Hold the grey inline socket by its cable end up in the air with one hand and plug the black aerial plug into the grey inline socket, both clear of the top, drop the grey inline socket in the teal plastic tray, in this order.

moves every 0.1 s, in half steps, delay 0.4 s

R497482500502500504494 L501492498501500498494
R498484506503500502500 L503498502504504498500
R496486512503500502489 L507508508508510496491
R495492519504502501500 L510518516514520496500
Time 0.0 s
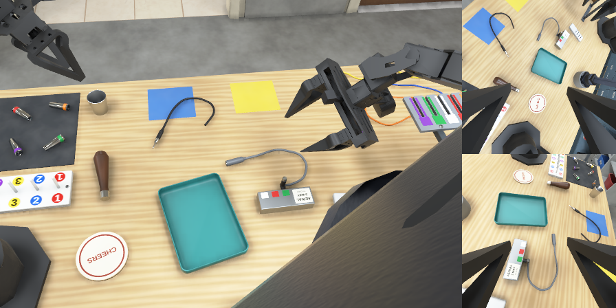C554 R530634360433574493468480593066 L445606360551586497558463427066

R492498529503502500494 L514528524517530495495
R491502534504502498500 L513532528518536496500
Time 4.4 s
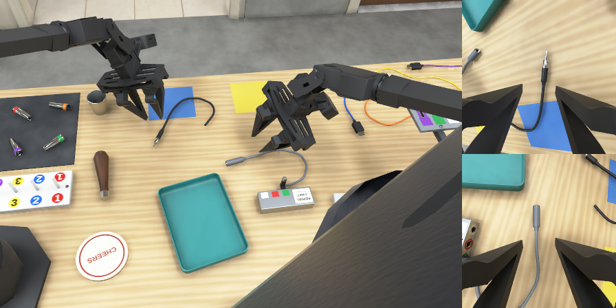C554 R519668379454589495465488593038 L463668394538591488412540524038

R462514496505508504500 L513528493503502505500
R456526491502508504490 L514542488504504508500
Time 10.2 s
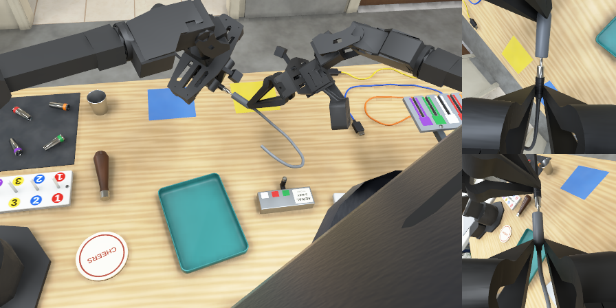C554 R512635375427568493544554572011 L497632385515590542442542430009

R496480502502500504500 L514480498503502492500
hold
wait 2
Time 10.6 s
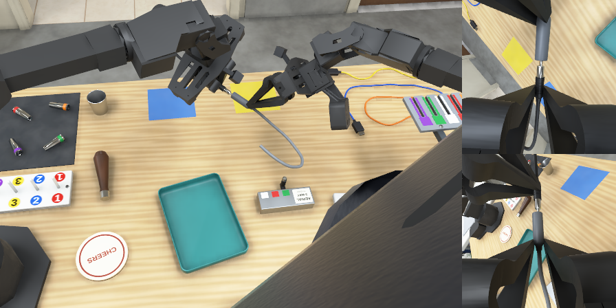C554 R512635375427568493544554572011 L497632385515590542442542430009

hold
hold
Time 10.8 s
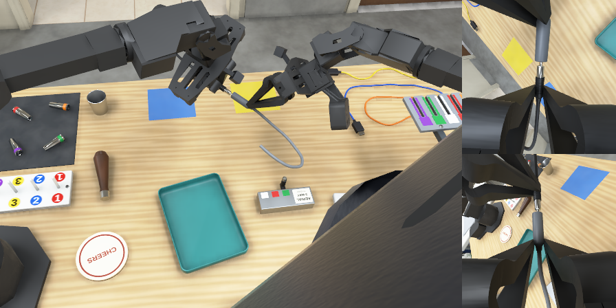C554 R512635375427568493544554572011 L498632384516590542442542430009

hold
hold
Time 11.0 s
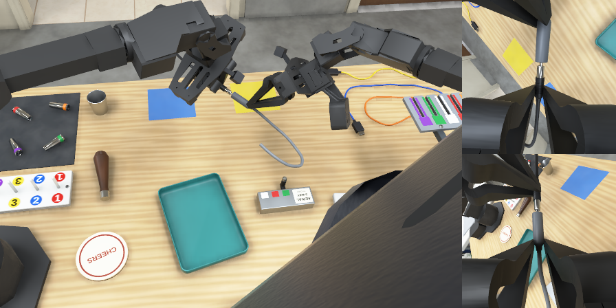C554 R512635375427568493544554572011 L498632384516589542442543430009

hold
hold
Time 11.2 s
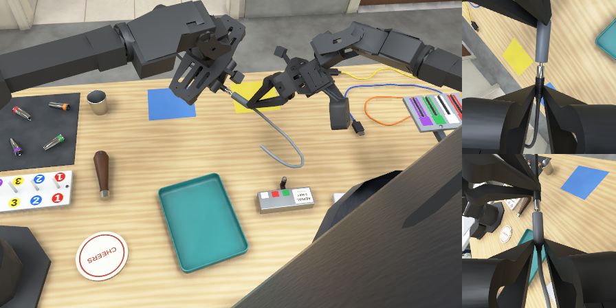C554 R512635375427568493544554572011 L498632384516589542442543430009

hold
R493478499499502504500
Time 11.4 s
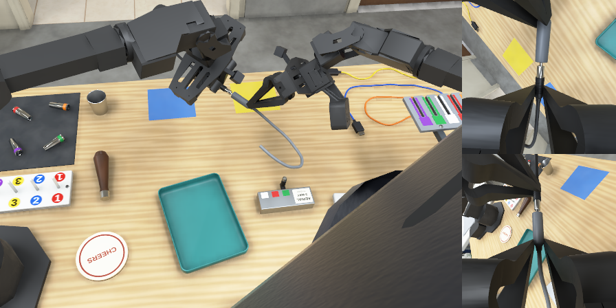C554 R512635375427568493544554572011 L498632385516589542442543430009

R491478498496504505500 L512480497504504495500
R490476500495506506500 L519480489502506494500
R489474501497506508500 L527482478501508493500
R488472503500506510500 L540484463499510489500
R487470507501506511500 L553484445496514486500
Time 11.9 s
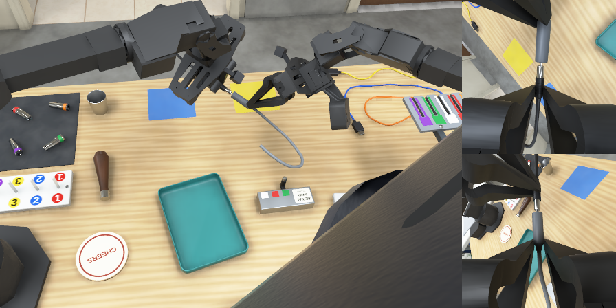C554 R512635375427568493544555571011 L498632385516589542442543430009

R487468510501508511500 L564486428494518485500
R486466512500508513500 L576488410491522485500
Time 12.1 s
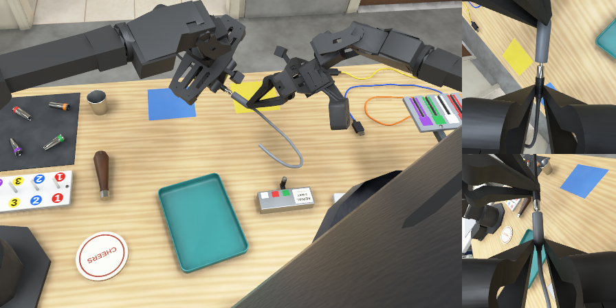C554 R511634375427568492545556569011 L498632385516589542442543431009

R484464513500510513500 L583488398491524485500
R484464513500510513500 L589488387490526484500
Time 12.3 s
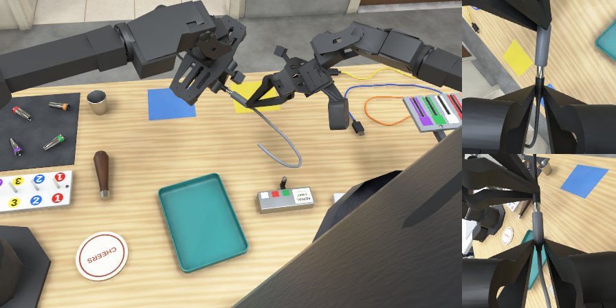C554 R511634375426567493545557569011 L498632384517589541442543431009

R486464514 L588486386491528485500
R488464516503508512500 L586486387
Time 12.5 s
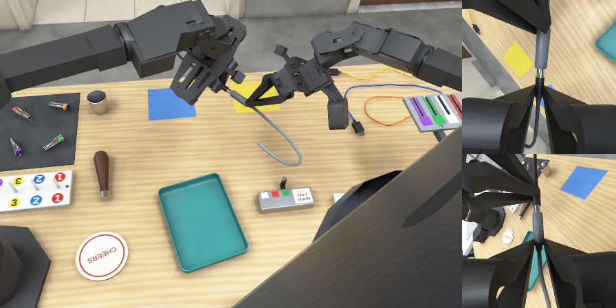C554 R511634375426567493546557568011 L499632384518590541442543431009

L588486386
hold
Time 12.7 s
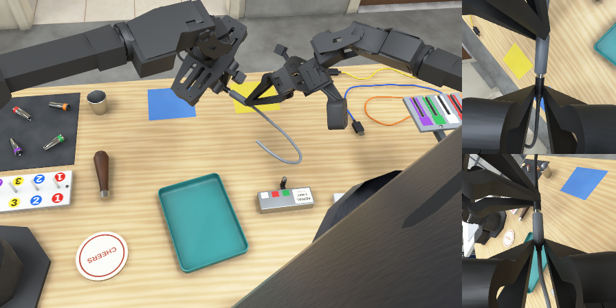C554 R510634375425566494546559567011 L500632383519590539443543430009

R489466517
hold
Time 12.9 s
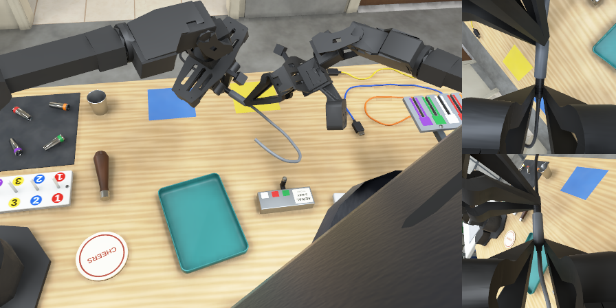C554 R510634375425566494546559566011 L500632383520590539442543430009

R490466515 L583486392493526487500
R494462513 L559484425494518488500
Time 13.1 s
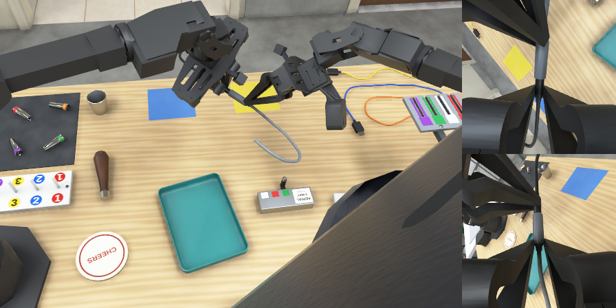C554 R510633375425565494546560566011 L500632383520590539443543430009

R497460510505504509500 L533482462497508490500
R498464503505500507500 L505476497502502494500
R499468494503498505500 L483472525508496499500
R501470493505498504500 L477472533510494500500
